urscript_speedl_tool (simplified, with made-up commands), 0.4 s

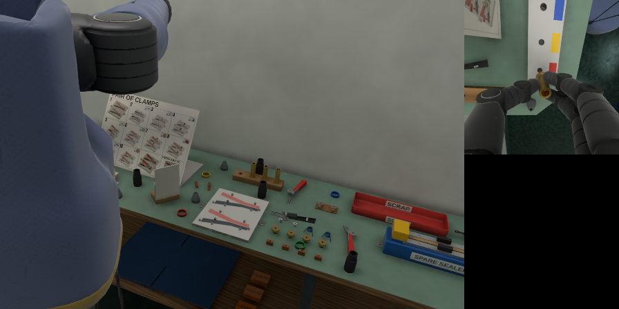R -637 734 1348, -2 100 -6, -37 -7 -93, 4, tips 0 -15 176, 15 11 177, -15 12 178. Base. Camera 863, 3 49 87, 100 -6 0

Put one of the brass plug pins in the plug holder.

speedl(in_tool([0.000, -0.002, 0.019, 0.00, -0.01, 0.00]), a=5)
rq_move(255)
set_thumb([0.000, 0.000, 0.000])
set_index([0.000, 0.000, 0.000])
set_middle([0.000, 0.000, 0.000])
set_base([0.000, 0.000, 0.000])
